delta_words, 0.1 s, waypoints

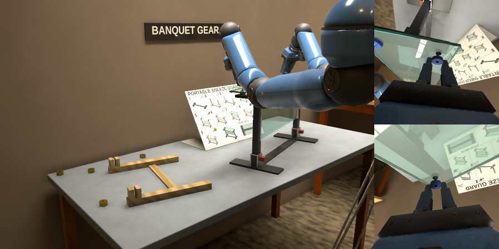R 501 180 1741, -20 87 46, -92 0 -40, 24. L 222 182 1358, 30 87 40, -80 0 60, 24. Base. Camera 532, -1 25 97, 100 2 0

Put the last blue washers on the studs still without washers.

R down 6 close 24 L down 5 near 1 ccw 1 close 24 B501500500
